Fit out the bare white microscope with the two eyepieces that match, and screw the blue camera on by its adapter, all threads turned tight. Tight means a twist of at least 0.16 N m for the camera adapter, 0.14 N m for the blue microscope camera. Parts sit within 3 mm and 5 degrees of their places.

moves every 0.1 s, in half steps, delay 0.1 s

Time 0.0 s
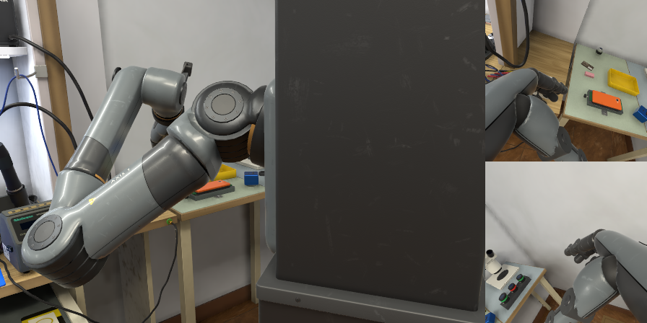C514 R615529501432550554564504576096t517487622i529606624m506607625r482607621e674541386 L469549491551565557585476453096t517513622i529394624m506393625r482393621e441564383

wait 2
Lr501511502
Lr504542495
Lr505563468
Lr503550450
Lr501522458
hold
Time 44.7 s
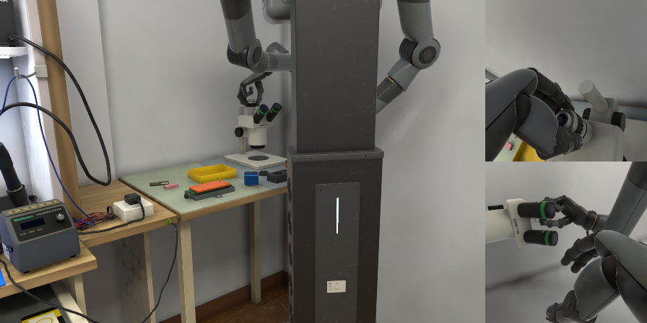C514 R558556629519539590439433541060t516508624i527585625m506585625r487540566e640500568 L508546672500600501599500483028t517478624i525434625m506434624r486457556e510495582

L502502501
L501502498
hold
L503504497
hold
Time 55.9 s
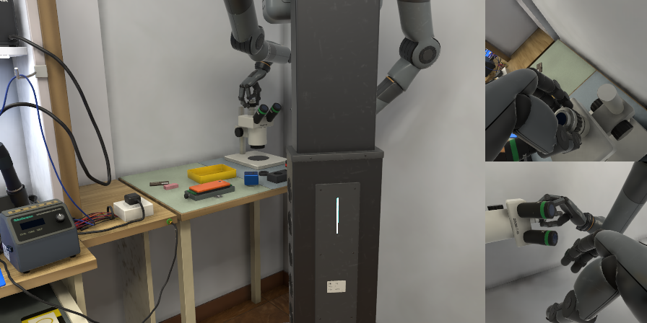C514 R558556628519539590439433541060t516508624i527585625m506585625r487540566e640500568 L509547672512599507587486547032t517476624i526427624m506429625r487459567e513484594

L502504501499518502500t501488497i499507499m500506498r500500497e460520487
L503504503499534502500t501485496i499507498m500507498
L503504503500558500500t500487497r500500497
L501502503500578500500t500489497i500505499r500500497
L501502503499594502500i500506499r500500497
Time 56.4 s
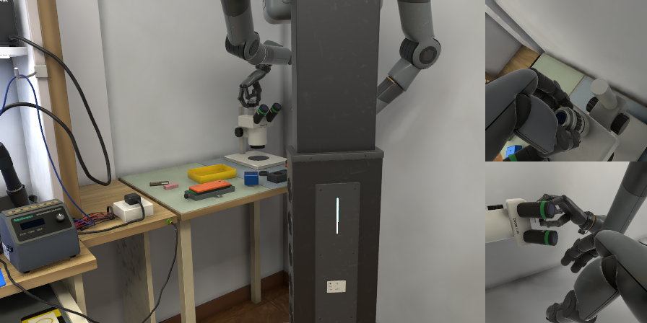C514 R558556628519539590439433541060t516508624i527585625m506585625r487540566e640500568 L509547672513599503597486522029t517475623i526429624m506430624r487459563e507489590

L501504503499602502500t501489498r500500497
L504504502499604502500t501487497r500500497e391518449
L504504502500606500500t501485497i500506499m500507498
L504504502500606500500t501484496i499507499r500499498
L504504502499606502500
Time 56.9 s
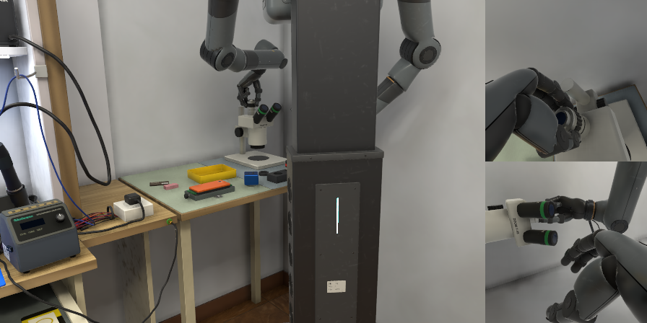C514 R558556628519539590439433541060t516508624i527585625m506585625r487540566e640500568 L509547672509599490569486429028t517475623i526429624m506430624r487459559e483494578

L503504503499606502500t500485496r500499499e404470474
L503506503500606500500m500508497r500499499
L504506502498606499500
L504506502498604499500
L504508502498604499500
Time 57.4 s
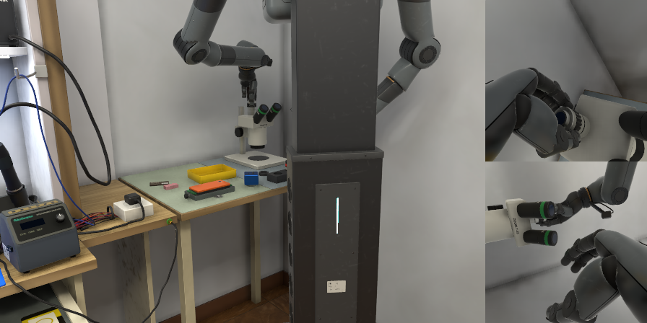C514 R558556628519539590439433541060t516508624i527585625m506585625r487540566e640499568 L508547672498599486488486402028t517474623i526429625m506430624r487458557e468488577

L504508502497604501500
L504508502497606501500
L504508502497606501500
L504508502497604501500
L503508503497604501500
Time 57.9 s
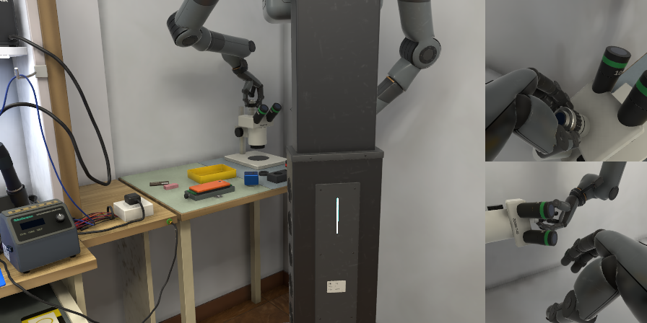C514 R558555628519539590439433541060t516508624i527585625m506585625r487540566e640499568 L508546672487599494412486455028t517475623i526430625m506430624r486458557e465475588

L503508503497606501500
L504508502497600501500
L504508502496580500500
L503508503497556501500
L504508502497528501500
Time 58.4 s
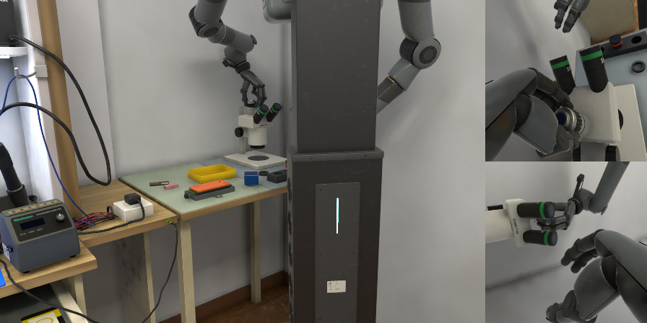C514 R558555628519539590439433541060t516508624i527585625m506585625r487540566e640500568 L509546672488599506410486540028t517475623i526430624m506431624r486458557e481468602

hold
hold
L504508502499496502500t500486497i500506499m500506499
L506508502499490502500t500494499i500503500m500503500
L506508502500476500500t500501500i500499500m500500499
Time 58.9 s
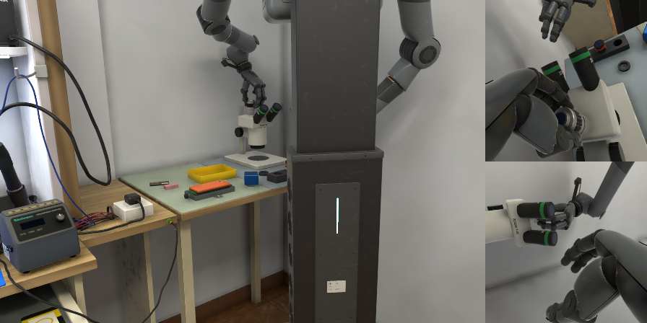C514 R558555628519539590439433541060t516508624i527585625m506585625r487540566e640500568 L509546672489599507415487551028t517475623i526430624m506431624r486458557e485467604

L505508504500460500500m500499500
L503506503500438500500t500501500i500498500m500498500
L501504503501418498500t501501500i500498500m500497500
L503502499501404498500t501502500i500497500m500497500
L503498499501398498500e421518435
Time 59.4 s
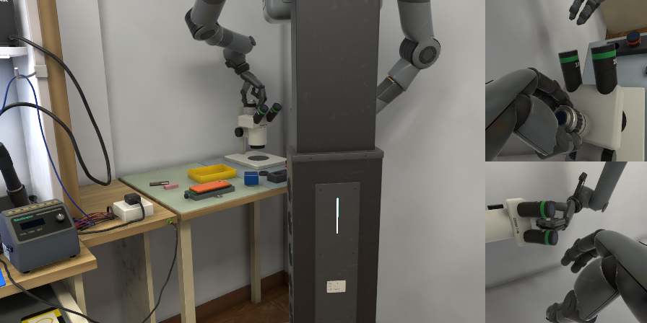C514 R558556629519539590439433542060t516508624i527585625m506585625r487540566e640500568 L509548673486599501402486510034t517478624i526427625m506429624r486458557e475471597

L503498499501396498500t500502500r500501502
L504500502501394498500r500501504
L504502502502394496500t499502500m500499501r500502506
L504502502502394496500r500501506
L504502502501394498500m500499501r500501505
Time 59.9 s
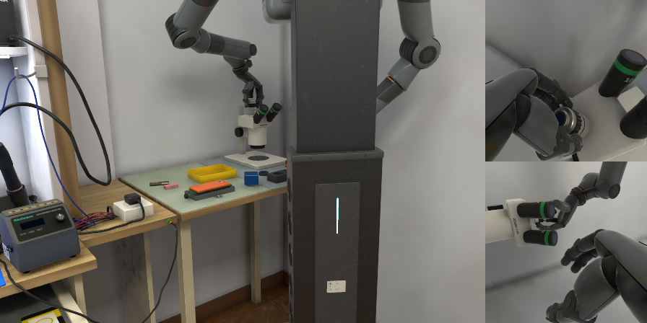C514 R558556628519539590439433541060t516508624i527585625m506585625r487540566e640500568 L508547672492599489442486419039t517481624i526425625m506426624r487460562e463480581

L504500502501394498500m500499500
L502502501501394498500r500500502
L501502503500394500500
L501502503500394500500e546528498
L500504500500394500500
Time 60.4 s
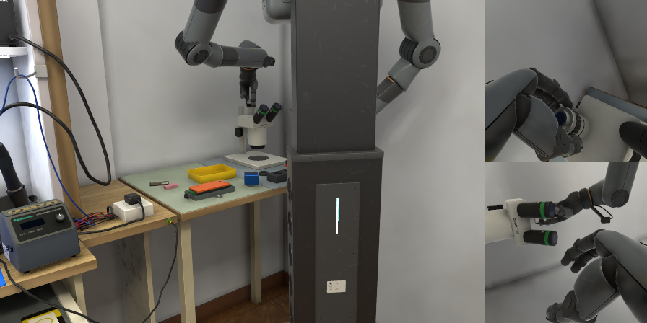C514 R558556628519539590439433541060t516508624i527585625m506585625r487540566e640500568 L509547672504599487525486404040t517481623i526425625m506425625r487460566e473491577

L499504502498392499500
L502504501498394499500
L502502501498394499500e563496530
L503504499498394499500
L503504499497394501500
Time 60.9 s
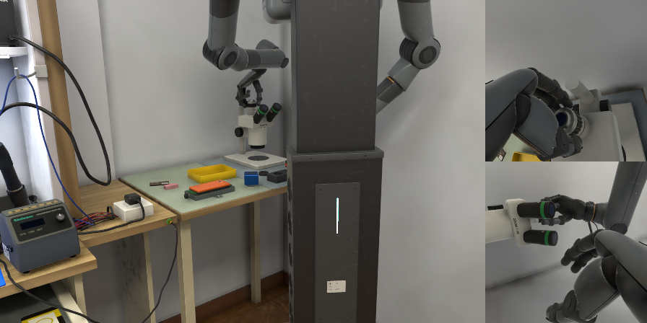C514 R558556628519539590439433541060t516508624i527585625m506585625r487540566e640500568 L509547672514599498596485475040t517481624i526425625m506425625r487460566e498492585

L504504500497398501500
L506504501498416499500
L504504500498438499500
L503504499499466502500
hold
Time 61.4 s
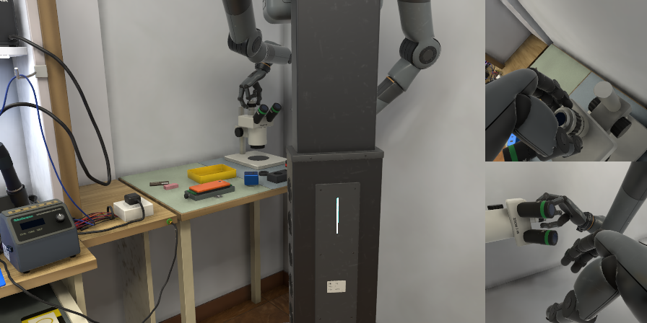C514 R558556628519539590439433542060t516508624i527585625m506585625r487540566e640500568 L509547672512599507587486548040t517481623i526425625m506425625r487460566e512484595

hold
hold
hold
hold
L503502503
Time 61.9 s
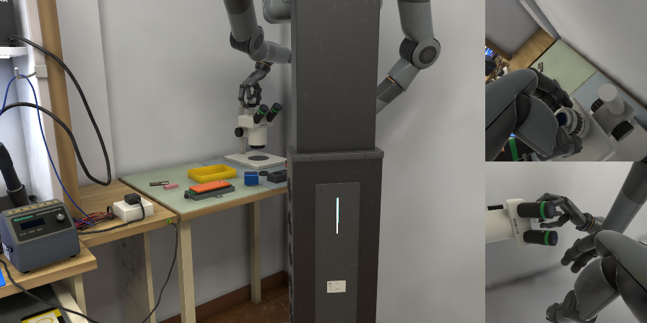C514 R558556628519539590439433541060t516508624i527585625m506585625r487540566e640500568 L509547672511599507586487549040t517481623i526425625m506425625r487460566e512484595

hold
hold
L503504503
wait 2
Lt500495500i500505500m500505500
L502502501501502498500
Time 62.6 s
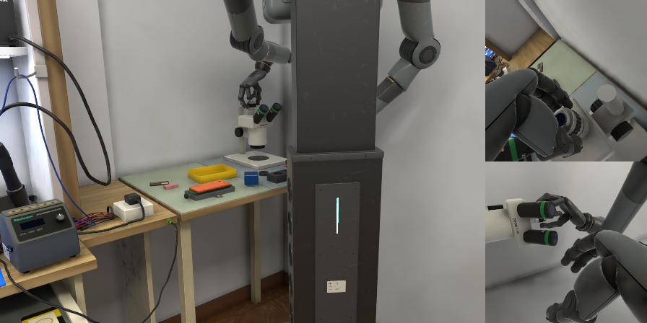C514 R558556628519539590439433541060t516508624i527585625m506585625r487540566e640500568 L509547672511599507586487549040t517481623i526425625m506425625r487460566e512483595

Lt500495500i500505500m500505500
L501504503500502500500t500496500i500501500m500499500
L503504503499504502500i500502499m500501499
L504504502497508501500t501491498i500504499m500504498r500500498
L502504501498518499500t501486497i499508499m500508498r500500497e460518487
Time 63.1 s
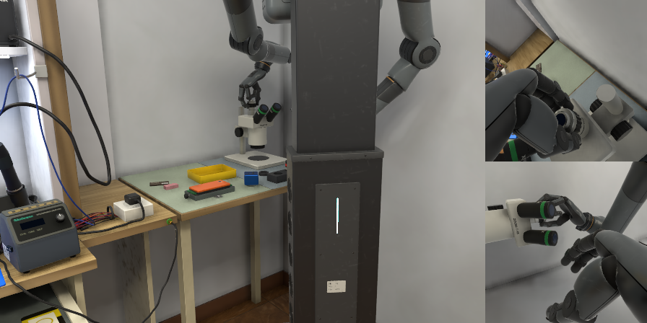C514 R558556628519539590439433541060t516508624i527585625m506585625r487540566e640500568 L509547672512599507588487546031t517477624i526429624m506428624r487460566e512484594

L502504501500532500500t501486496r500500497
L501504503500554500500t501485496i499509498m500508498r500500497
L501504503500574500500r500500497
L501504503499590502500r500500497
L503504503501600503500r500500497e396530448
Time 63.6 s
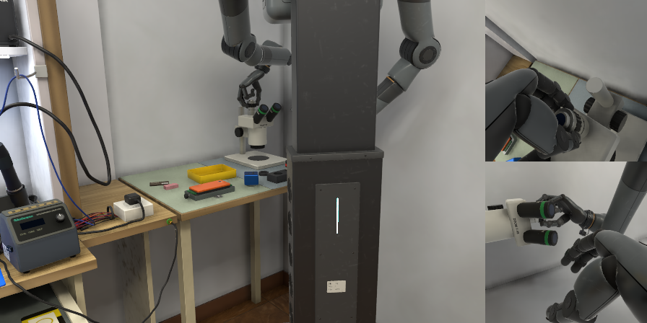C514 R558556628519539590439433541060t516508624i527585625m506585625r487540566e640500568 L509547672514599501599486510029t517476623i526431625m506430624r487460562e504490589

L503504503499606502500
L502504501500606500500r500499498
L501504503500606500500
L503504503499606502500e396482464
L503504503499604502500r500499498
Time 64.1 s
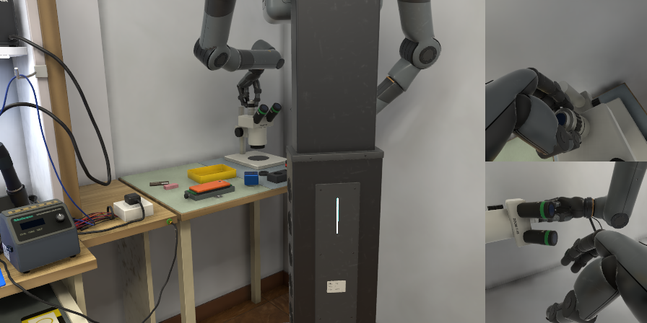C514 R558556628519539590439433541060t516508624i527585625m506585625r487540566e640500568 L509547672509599490564486425028t517476623i526431624m506431624r487459558e483494579

L503506503500606500500
L501506503500606500500
L502506501500606500500
L503508503497604501500
L501508503497604501500
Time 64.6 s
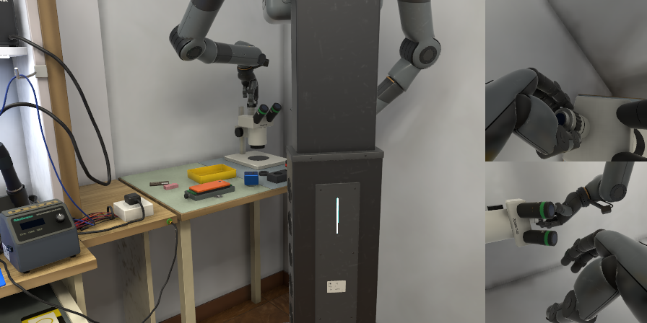C514 R558555628519539590439433541060t516508624i527585625m506585625r487540566e640500568 L509547672496599487473486405028t518476623i526431624m506431624r487458556e466485578

L501508503498604499500
L501508503498604499500
L500508504497606501500
L500508504497606501500t499485497m500506499r500499500
L500508504497606501500
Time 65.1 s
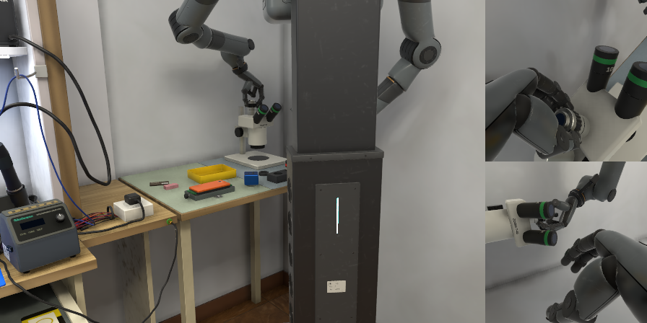C514 R558555628519539590439432541060t516508624i527585625m506585625r487540566e640500568 L509546672486599496406486469028t518476623i526431624m506431624r487458556e466473591

L500508504497602501500
L502508505497584501500
L502508505499560502500
L502508505499534502500
hold
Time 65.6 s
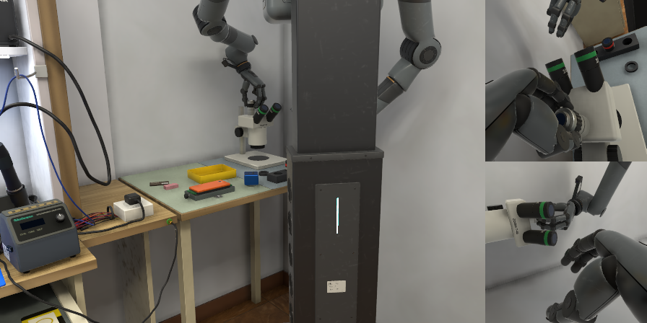C514 R558555628519539590439432541060t516508624i527585625m506585625r487540566e640500568 L509546672489599507414486550028t518476623i526431624m506431624r486457556e485467604

hold
hold
L502508505499496502500t499492498i500504499m500503499
L504508506500490500500t501500500i500501500m500501500
L504508506500476500500t500501500i500499500m500499500
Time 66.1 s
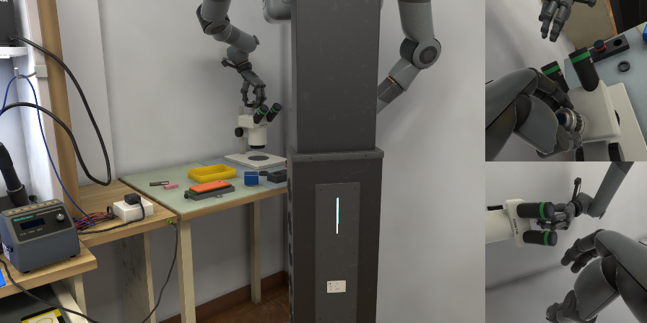C514 R558555628519539590439432541060t516508624i527585625m506585625r487540566e640500568 L509547672489599507414487550030t518477623i526430624m506430624r486457556e485467604

L504508506500460500500t500501500i500498500m500498500
L502504505500438500500t500501500i500498500m500497500
L501502503500418500500t500502500i500498500m500497500e419516450
L503500499501404498500t500504500i500497500m500497500
L503500499501398498500t500503500
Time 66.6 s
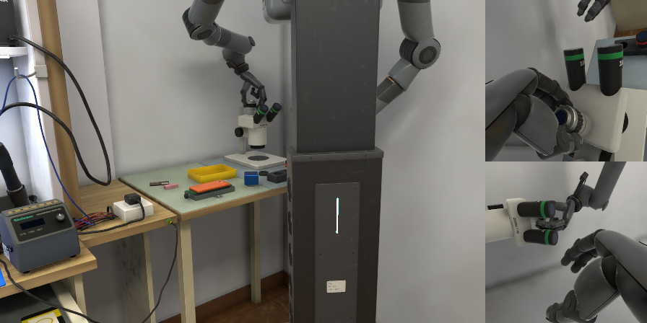C514 R558556629519539590439433542060t516508624i527585625m506585625r487540566e640499568 L509547673486599499401486492037t518480624i526426625m506427624r486457556e471471595

L503500499501398498500i500499500r500501503
L504500502501400498500m500499500r500502506
L504502502501400498500t499500500r500503507
L504502502501400498500r500501506
L504502502501398498500r500500504
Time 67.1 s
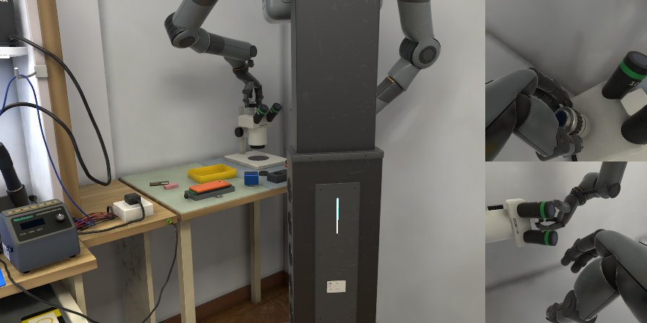C514 R558556628519539590439433541060t516508624i527585625m506585625r487540566e640500568 L508547673493599488448486416040t517482624i526425625m506425624r487460564e462479582

L502502501501396498500
L502504501500394500500r500500502
L501504503500394500500e534538482
L501504503500394500500
L500504500500394500500
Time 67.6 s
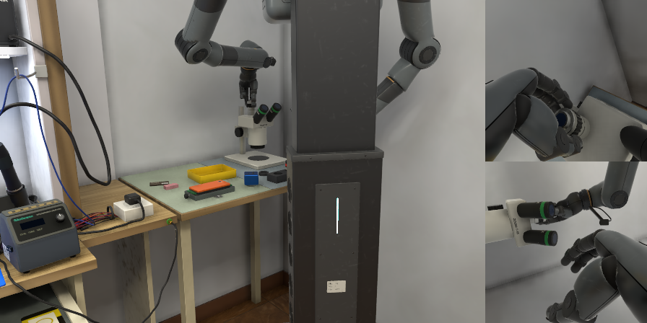C514 R558556628519539590439433541060t516508624i527585625m506585625r487540566e640500568 L508547672507599488539486409040t517481624i526425625m506425624r487460567e474490578

L500504500499394502500
L500502500497394501500e560508522
L502502501498394499500
L502504501498394499500
L503506499497394501500
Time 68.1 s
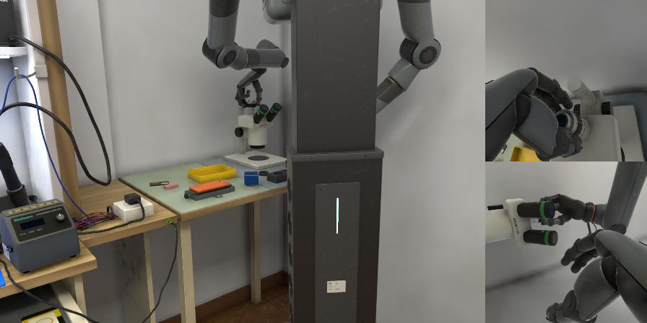C514 R558556628519539590439433541060t516508624i527585625m506585625r487540566e640500568 L508547672515599499597485482040t517481624i526425625m506425624r487460567e496492586

L505504498497396501500
L505504498498414499500e537466536
L505504498498436499500
L503502499497462501500
hold
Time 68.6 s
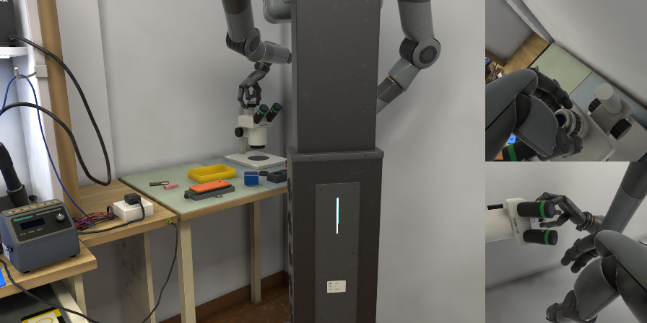C514 R558556628519539590439433541060t516508624i527585625m506585625r487540566e640499568 L509547672512599507587486546040t517481624i526425625m506425624r487460567e509485594

L504502502500498500500
hold
L504504502t500498500i500501500m500501500
Lt500495500i500505500m500505500
hold
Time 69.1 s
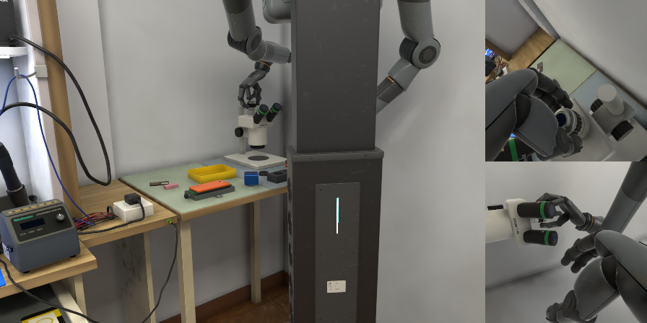C514 R558556628519539590439433541060t516508624i527585625m506585625r487540566e640499568 L509547672512599507586486549036t517480624i526427625m506427624r487460567e511483595

L501504503500502500500t500496500i500505500m500505500
Lt500501500i500502500m500500501
L504502502500504500500t501495499m500502499r500500499
L504504502500508500500t501488498i500504499m500504498r500500497
L503504503500516500500t501483496i500506498m500507497
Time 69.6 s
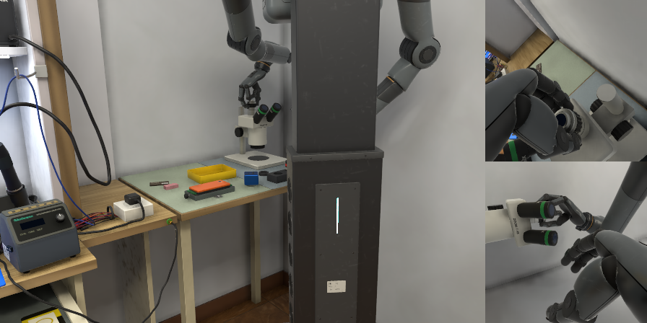C514 R558556628519539590439433541060t516508624i527585625m506585625r487540566e640499568 L509547672512599507587486547031t517478623i526430625m506429625r487460566e510484595

L503504503500526500500t501485496i500507498r500500497
L501502503499548502500t501485496i499508498m500508498r500500497
L501502503499570502500r500500497
L501502503499588502500r500500497e407538453
L501502503500600500500r500500497
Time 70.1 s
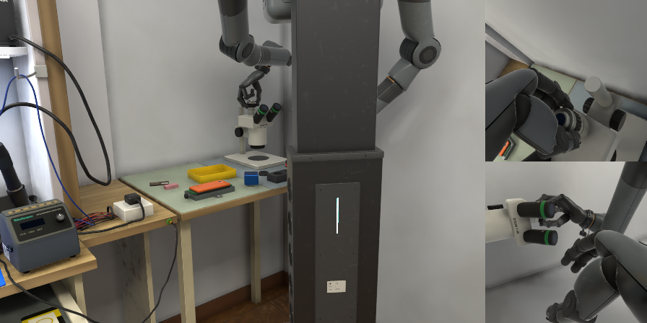C514 R558556628519539590439433541060t516508624i527585625m506585625r487540566e640499568 L509547672514599501599486505029t517476623i526431624m506430624r487459561e504489590

L501504503500606500500
L501504503499606502500i500506499r500499498
L503504503499606502500e392492458
L503504503500606500500
L503504503500606500500t500485497r500499499
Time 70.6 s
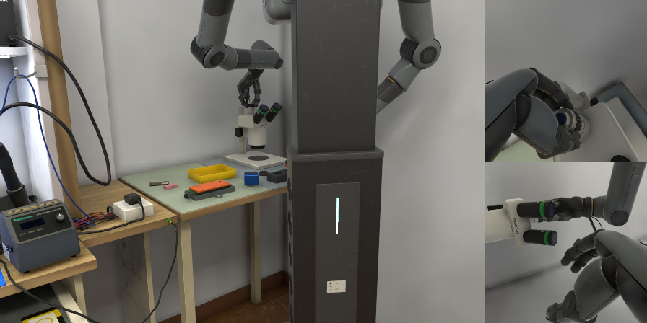C514 R558555628519539590439433541060t516508624i527585625m506585625r487540566e640500568 L509547672508599489560486421029t518476623i526431624m506431624r487459558e482492581

L503506503500606500500
L503506503500604500500e417452490
L503506503500604500500
L503508503497606501500
L501508503497606501500
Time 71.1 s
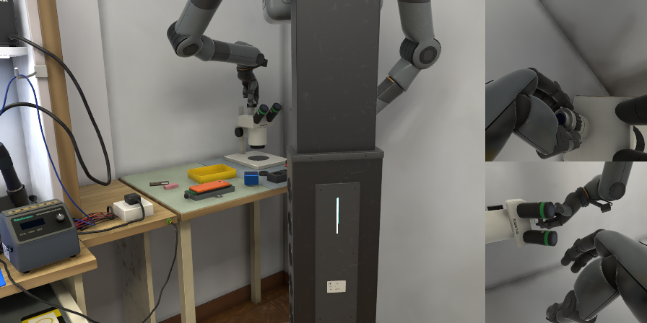C514 R558555628519539590439433541060t516508624i527585625m506585625r487540566e640500568 L509547672493599487459486410029t518476623i526431624m506431624r487458557e463480581

L501508503498604499500
L501508503498600499500
L501508503498602499500
L501508503497604501500t499485496m500506498r500499499
L503508503497606501500
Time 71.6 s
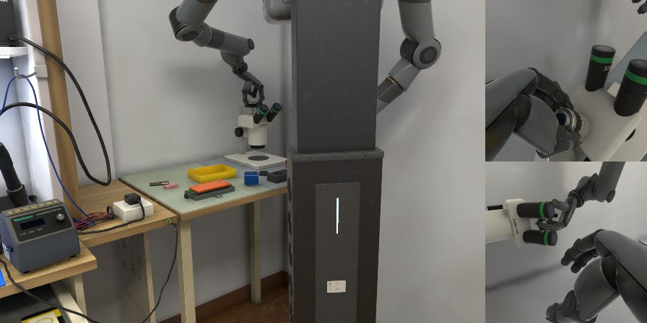C514 R558555628519539590439432541060t516508624i527585625m506585625r487540566e640500568 L509547672486599498403486482029t518476623i526431624m506431624r486457557e468470594

L503508503497604501500
L503508503497590501500
L503508503497570501500
L503506503499542502500
hold
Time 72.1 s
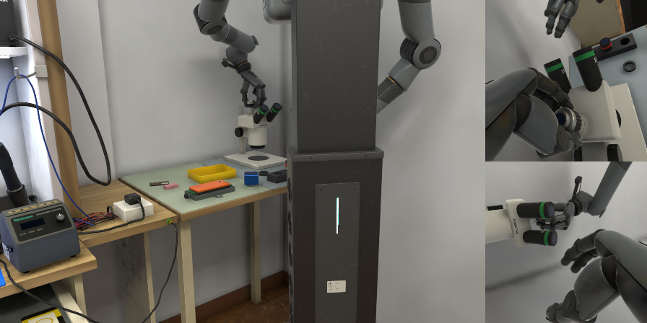C514 R558555628519539590439432541060t516508624i527585625m506585625r487540566e640500568 L509547672488599507414487549028t518476623i526431624m506431624r486457556e483467604

hold
L504508506500496500500t498487497
L504508506500492500500t499494499i500503500m500503500
L504508506500478500500t500501500i500499500m500501500
L504508506499460502500m500499500
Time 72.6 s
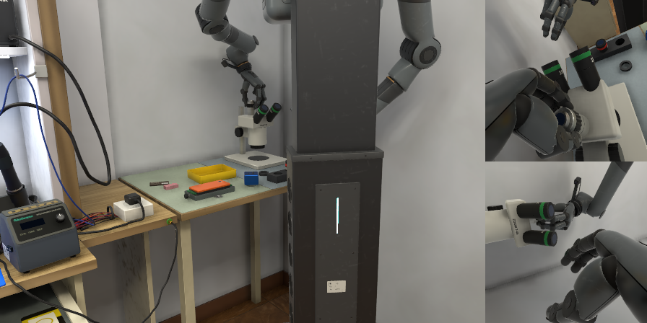C514 R558555628519539590439432541060t516508624i527585625m506585625r487540566e640500568 L509547672488599507412487546030t517477623i526430625m506430624r486457556e483467604

L504508506500438500500t501501500i500498500m500498500
L502504505501418498500t501501500i500498500m500497500
L502500501501404498500t500502500i500498500m500497500e414514441
L503498499501398498500t500502500i500498500
L503500499501398498500i500499500r500501501
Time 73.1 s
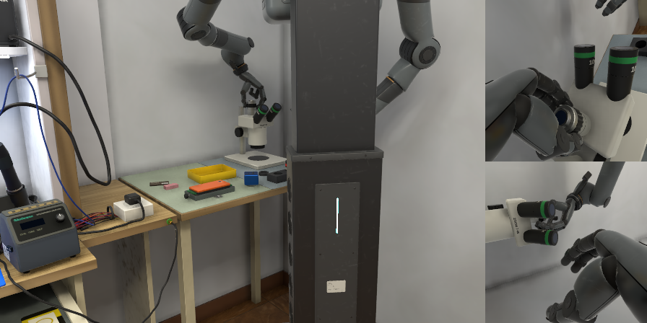C514 R558555628519539590439433541060t516508624i527585625m506585625r487540566e640499568 L508547673486599496405486473036t518480623i526426625m506427624r486457556e467471593

L504502500501398498500m500499500r500501505
L506502502501398498500t499501500m500499500r500503506
L504502502501400498500i500499500m500499500r500502507
L502500501501398498500m500499500r500501505
L502502501501396498500t500501500r500500504
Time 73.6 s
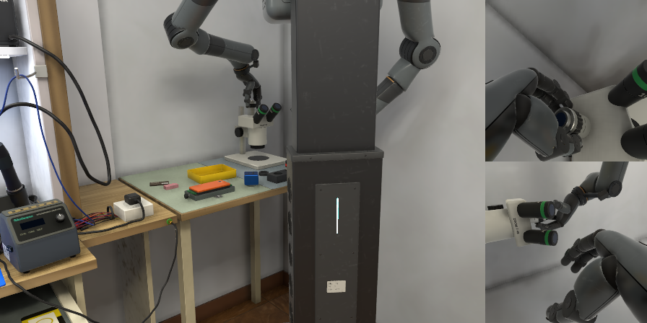C514 R558556628519539590439433541060t516508624i527585625m506585625r487540566e640500568 L508547673495599487464486408039t517481623i526425625m506425624r487460564e463480581

L502502501501394498500
L501502503501394498500
L501504503500394500500e540532493
L500504500500394500500
L500504500500392500500
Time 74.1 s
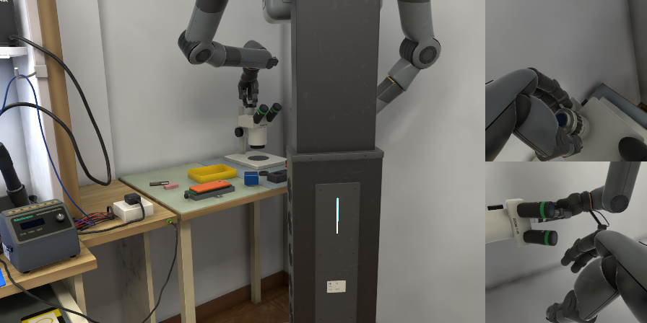C514 R558556628519539590439433541060t516508624i527585625m506585625r487540566e640500568 L508547672508599488547486413040t517481623i526425625m506425624r487460566e473489579

L500504500498392499500e561512520
L502502501497394501500
L503502499497394501500
L504504500498394499500
L504504500498396499500
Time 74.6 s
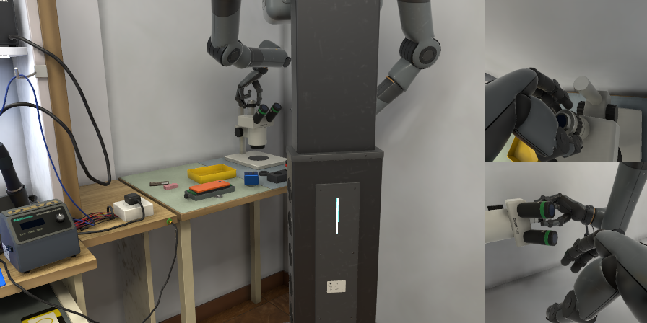C514 R558556628519539590439433541060t516508624i527585625m506585625r487540566e640500568 L508547672514599499599486491040t517481623i526425625m506425624r487460566e494491587

L505504498497412501500
L505504498497434501500
L503504499500462500500
L502502501500486500500
L502502501
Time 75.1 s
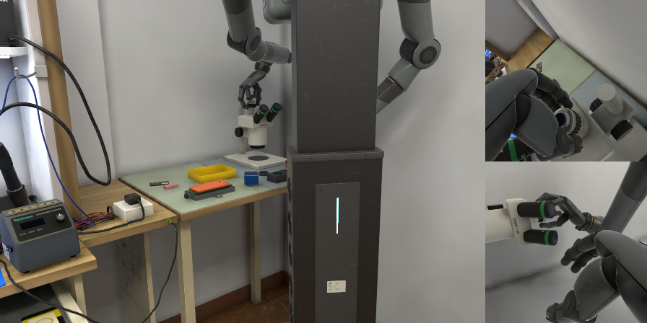C514 R558556628519539590439433541060t516508624i527585625m506585625r487540566e640500568 L509547672512599507586486549040t517481623i526425625m506425624r487460566e510484595

hold
Lt500499500i500502500m500501500
Lt500495500i500505500m500505500
L503504503500502500500
Lt500496500i500505500m500505500
